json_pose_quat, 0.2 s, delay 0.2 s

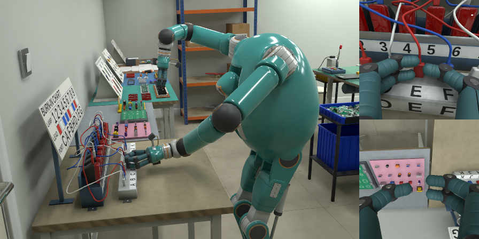R 428 -192 239, 18 1 -98, -1 100 1, 19, tips 0 -19 130, 12 18 131, -12 17 131. L 600 217 54, 99 9 -11, 8 -100 -2, 7, tips 0 14 129, 12 -8 131, -12 -13 131. Base. Camera 535 1513 587, -11 -95 -29, -99 13 -4
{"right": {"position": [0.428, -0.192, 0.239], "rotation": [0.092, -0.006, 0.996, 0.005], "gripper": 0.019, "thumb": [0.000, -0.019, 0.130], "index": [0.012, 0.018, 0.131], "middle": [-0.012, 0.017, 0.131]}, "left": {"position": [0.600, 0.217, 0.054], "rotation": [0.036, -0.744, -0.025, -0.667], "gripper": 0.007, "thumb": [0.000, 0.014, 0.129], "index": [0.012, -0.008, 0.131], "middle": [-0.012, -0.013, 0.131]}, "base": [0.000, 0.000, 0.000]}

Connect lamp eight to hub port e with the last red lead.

{"right": {"position": [0.429, -0.192, 0.239], "rotation": [0.091, -0.007, 0.996, 0.005], "middle": [-0.012, 0.018, 0.131]}, "left": {"rotation": [0.038, -0.746, -0.024, -0.664], "gripper": 0.017, "thumb": [0.000, 0.019, 0.130], "index": [0.012, -0.018, 0.131], "middle": [-0.012, -0.018, 0.131]}}
